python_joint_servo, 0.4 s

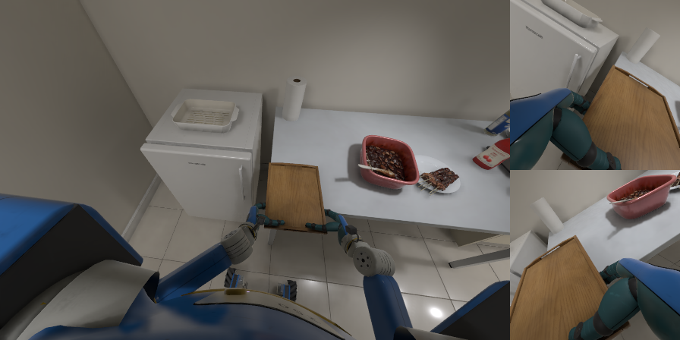R joints -26 16 -7 120 37 -43 60, 419 -158 833, 30 83 -47, 79 -49 -36, 85, tips 16 -3 124, 20 98 125, 4 96 125. L joints -11 22 -47 118 -24 -49 129, 408 -6 832, 41 -78 -47, -72 -59 35, 84, tips 16 2 124, 20 -97 125, 4 -96 125. Torso joints 676. Base. Head 10 52. Camera 126 13 1459, 60 11 -79, 18 -98 0
right.servo_j([-0.449, 0.282, -0.129, 2.089, 0.647, -0.750, 1.041])
right.gripper.move(0.085)
right.move_thumb(0.016, -0.003, 0.124)
right.move_index(0.020, 0.098, 0.125)
right.move_middle(0.004, 0.096, 0.125)
left.servo_j([-0.190, 0.381, -0.821, 2.062, -0.416, -0.852, 2.250])
left.gripper.move(0.084)
left.move_thumb(0.016, 0.002, 0.124)
left.move_index(0.020, -0.097, 0.125)
left.move_middle(0.004, -0.096, 0.125)
torso.move(0.676)
base.move(0.000, 0.000, 0.000)
head.move(0.183, 0.912)

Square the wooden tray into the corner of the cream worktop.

right.servo_j([-0.438, 0.322, -0.059, 2.255, 0.662, -0.908, 1.121])
right.gripper.move(0.083)
right.move_thumb(0.013, -0.003, 0.124)
right.move_index(0.023, 0.094, 0.126)
right.move_middle(0.004, 0.097, 0.125)
left.servo_j([-0.154, 0.344, -0.842, 2.220, -0.388, -1.050, 2.174])
left.move_thumb(0.014, 0.003, 0.125)
left.move_index(0.023, -0.095, 0.126)
